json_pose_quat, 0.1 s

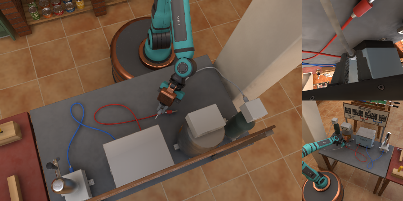R 498 -350 79, 27 -71 -65, 93 36 0, 15. Camera 723 -667 1161, -25 26 -93, 59 80 7
{"arm": {"position": [0.498, -0.350, 0.079], "rotation": [0.345, 0.512, 0.750, -0.238], "gripper": 0.015}}

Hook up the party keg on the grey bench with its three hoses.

{"arm": {"position": [0.506, -0.320, 0.126], "rotation": [0.373, 0.422, 0.803, -0.196], "gripper": 0.000}}
